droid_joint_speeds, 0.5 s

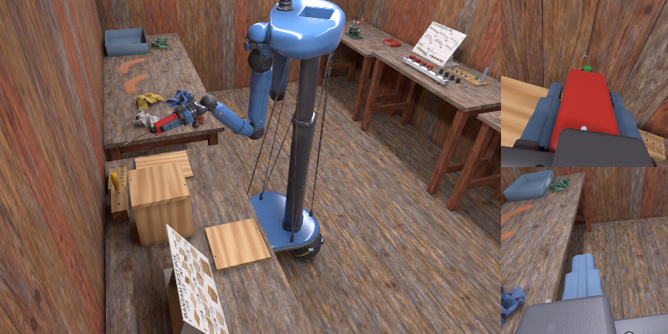R joints 47 -3 141 1 -64 -1, 408 -558 472, 67 -69 -27, -72 -70 0, 0. L joints 46 -3 140 1 -63 0, 412 557 468, 68 69 -27, 71 -70 0, 46. Torso joints 780. Base. Camera -375 1798 1300, 24 -77 -60, -95 -31 2

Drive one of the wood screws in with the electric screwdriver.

[-0.01, 0.00, 0.00, -0.01, 0.00, 0.00, 1.00, 0.04, 0.50, -0.31, 0.04, -0.62, -0.09, 0.61, 0.000, 0.000, 0.000, 0.000]
